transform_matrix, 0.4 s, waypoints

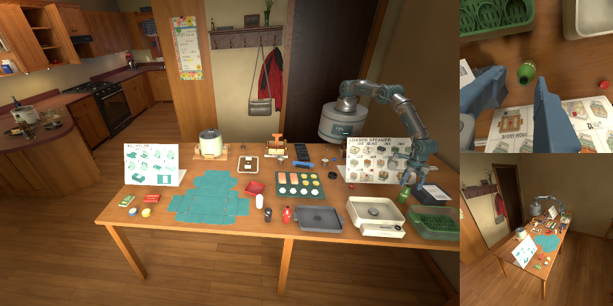R 715 298 905, 0 0 -100, -18 -98 0, 54. Base. Camera 1851 -239 1730, -76 -36 -55, -38 92 -7
matrix: 0.983 -0.182 0.001 0.715 -0.182 -0.983 -0.002 0.298 0.002 0.002 -1.000 0.905; gripper: 0.054
base: 0.000 0.000 0.000

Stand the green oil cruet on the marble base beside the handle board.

matrix: 0.983 -0.182 0.006 0.715 -0.182 -0.983 -0.006 0.300 0.007 0.005 -1.000 0.859; gripper: 0.048
